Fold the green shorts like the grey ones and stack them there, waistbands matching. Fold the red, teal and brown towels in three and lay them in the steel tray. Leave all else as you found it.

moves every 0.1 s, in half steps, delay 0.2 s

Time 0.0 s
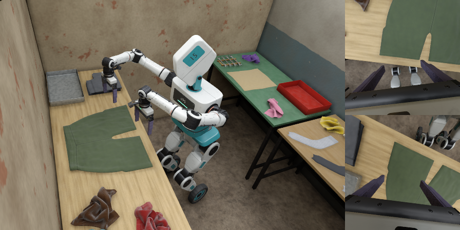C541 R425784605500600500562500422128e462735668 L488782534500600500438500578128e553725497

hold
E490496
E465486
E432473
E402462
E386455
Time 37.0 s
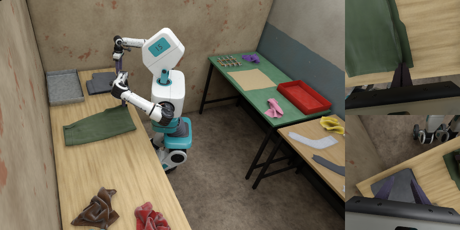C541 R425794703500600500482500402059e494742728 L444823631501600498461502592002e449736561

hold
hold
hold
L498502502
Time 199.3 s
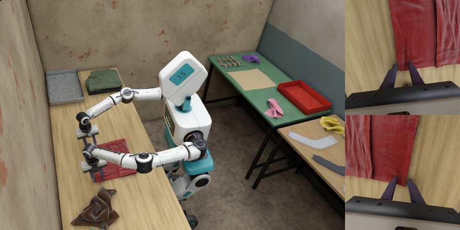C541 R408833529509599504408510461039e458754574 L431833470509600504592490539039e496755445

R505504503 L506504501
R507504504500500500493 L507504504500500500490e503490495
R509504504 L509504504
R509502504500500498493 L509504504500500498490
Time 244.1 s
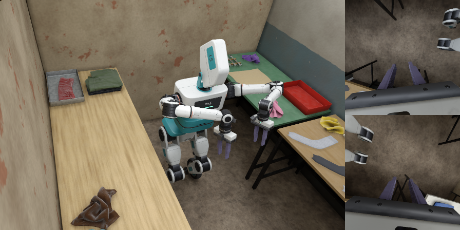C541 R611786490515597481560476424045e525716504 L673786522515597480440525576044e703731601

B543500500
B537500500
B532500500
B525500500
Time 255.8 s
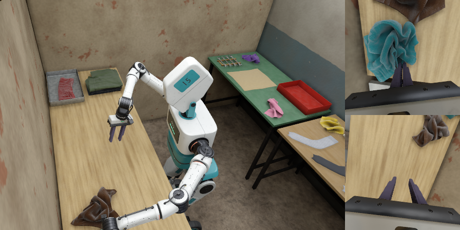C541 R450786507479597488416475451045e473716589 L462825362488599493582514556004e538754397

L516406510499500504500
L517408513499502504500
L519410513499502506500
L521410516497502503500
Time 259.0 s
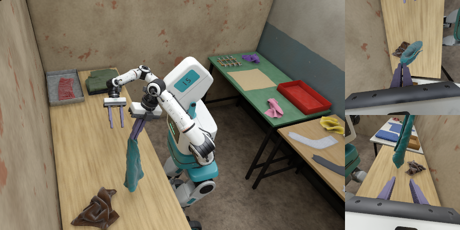C541 R452770517522558422407488465051e479745631 L482712447469594486585534540004e555694425

R500492506488500491500 L476504570
R501496502493500494500 L478506561500502500500e477490540
R502498500 L481506551500502500500e482492537
L483504541e485494527
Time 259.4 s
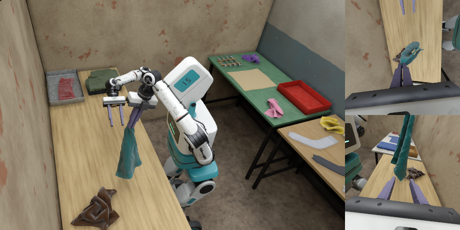C541 R452768519526547416406491466051e480749634 L477713464469594487586534538004e549691435

L488504530500502500500e487498519
L493504521
L495502511
hold
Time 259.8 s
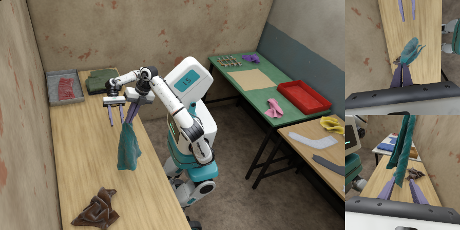C541 R452768519526546415406492466051e481750634 L474714472469594486586534537004e545690442

L500498500
hold
hold
hold
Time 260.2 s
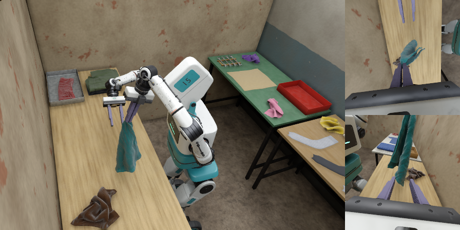C541 R452768519527546416406492466051e481750634 L473714473469594487586534537004e544690443

hold
hold
hold
hold
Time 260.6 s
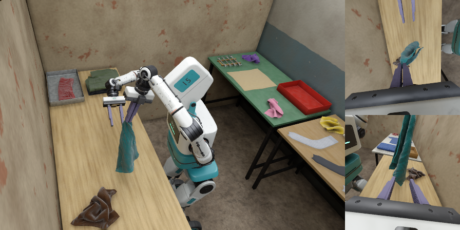C541 R452768519527546416406492466051e481750634 L473714473469594487586534537004e544690443

hold
hold
hold
hold
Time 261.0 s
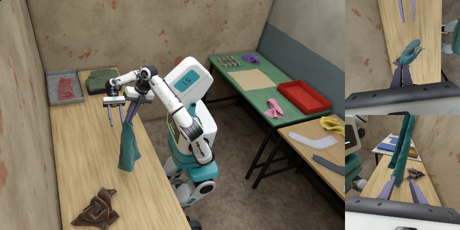C541 R452768519527546416406492466051e481750634 L473714473469594487586534537004e544690443

hold
hold
hold
hold
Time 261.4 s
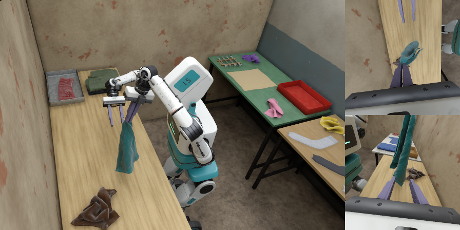C541 R452768519527546416406492466051e481750634 L473714473469594487586534537004e544690443

hold
hold
hold
hold
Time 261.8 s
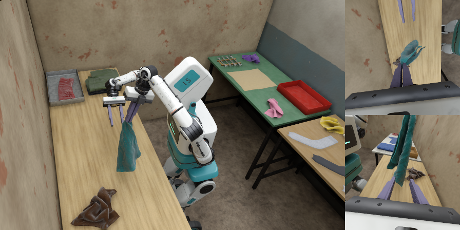C541 R452768519527546416406492466051e481750634 L473714473469594487586534537004e544690443

hold
hold
hold
hold
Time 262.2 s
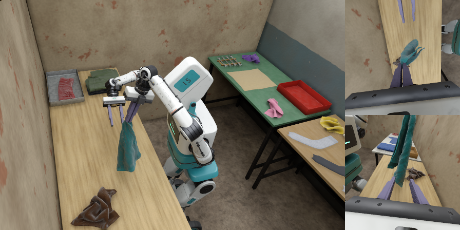C541 R452768519527546416406492466051e481750634 L473714473469594487586534537004e544690443

hold
hold
hold
hold
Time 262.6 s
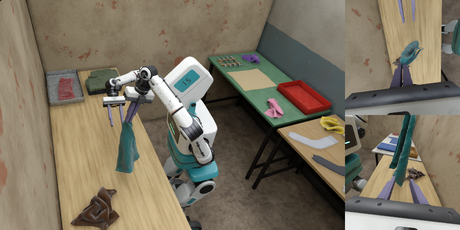C541 R452768519527546416406492466051e481750634 L473714473469594487586534537004e544690443

hold
hold
hold
hold
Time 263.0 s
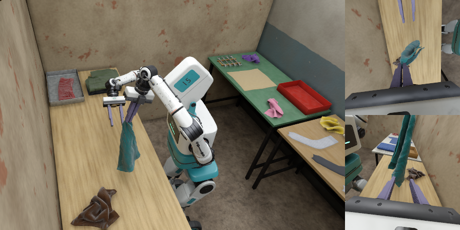C541 R452768519527546416406492466051e481750634 L473714473469594487586534537004e544690443

hold
hold
hold
hold
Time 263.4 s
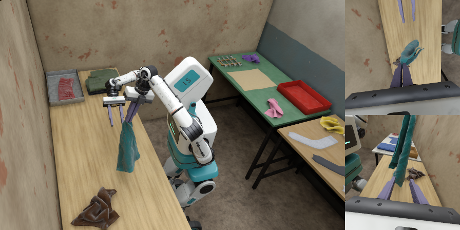C541 R452768519527546416406492466051e481750634 L473714473469594487586534537004e544690443

hold
hold
hold
hold
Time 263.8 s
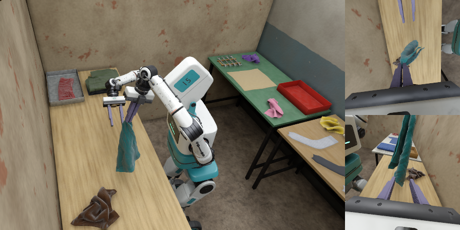C541 R452768519527546416406492466051e481750634 L473714473469594487586534537004e544690443

hold
hold
hold
hold
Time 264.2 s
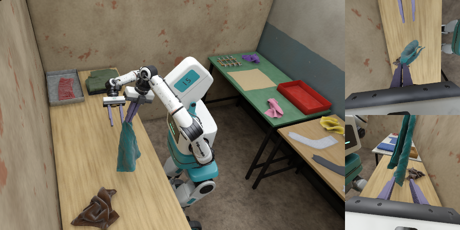C541 R452768519527546416406492466051e481750634 L473714473469594487586534537004e544690443

hold
hold
hold
hold
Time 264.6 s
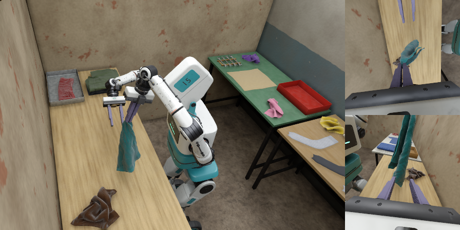C541 R452768519527546416406492466051e481750634 L473714473469594487586534537004e544690443

hold
hold
hold
hold
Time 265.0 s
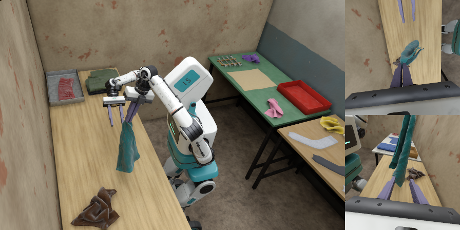C541 R452768519527546416406492466051e481750634 L473714473469594487586534537004e544690443

hold
hold
hold
hold
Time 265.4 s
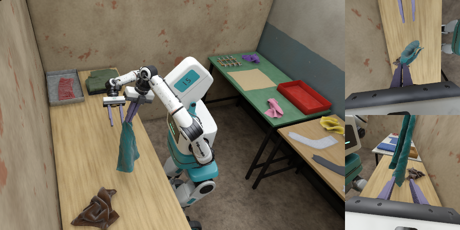C541 R452768519527546416406492466051e481750634 L473714473469594487586534537004e544690443

hold
hold
hold
hold
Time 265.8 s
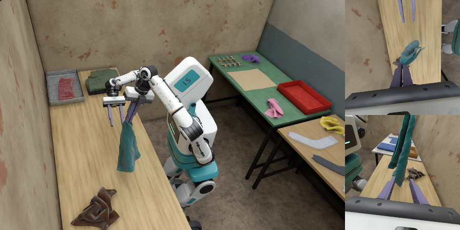C541 R452768519527546416406492466051e481750634 L473714473469594487586534537004e544690443

hold
hold
hold
hold
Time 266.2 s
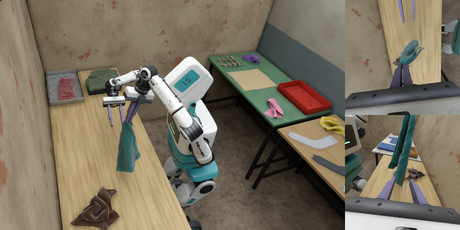C541 R452768519527546416406492466051e481750634 L473714473469594487586534537004e544690443

hold
hold
L500500500501496502500
L500500500503490503500
L500500500505482503500
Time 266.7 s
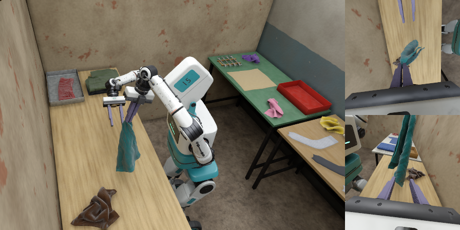C541 R452768519527546416406492466051e481750634 L473714473469594487586534537004e544690443

L500500500507476504500
L500498500509470504500
L500498500513464505500e509494506
L500500500515458506500
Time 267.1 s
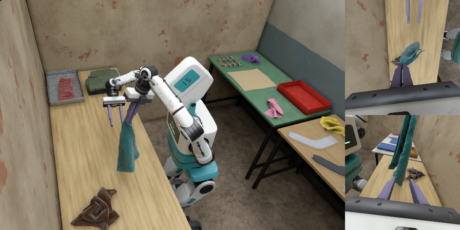C541 R452768519527546416406492466051e481750634 L473714473469594486578534552004e545690443

L500500500517454506500
L500500500516450508500
L500500500516450508500e512492509
L500500500517452506500
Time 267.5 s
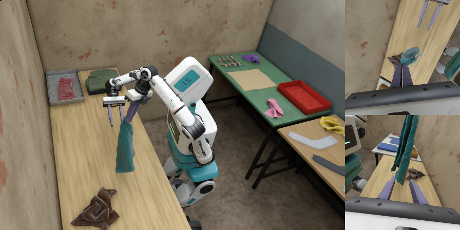C541 R452768519527546416406492466051e481750634 L473714473469594487555529578004e546689444

L500498500517452506500
L500498500515456506500
L500500500513460505500
L500500500511466505500
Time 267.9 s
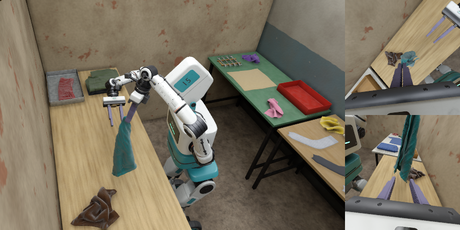C541 R452768519527546416406492466051e481750634 L473714473468594487521521596004e548688445

L500500500509472504500
L500500500507480504500e497502497
L500500500504486501500
L500500500502492500500
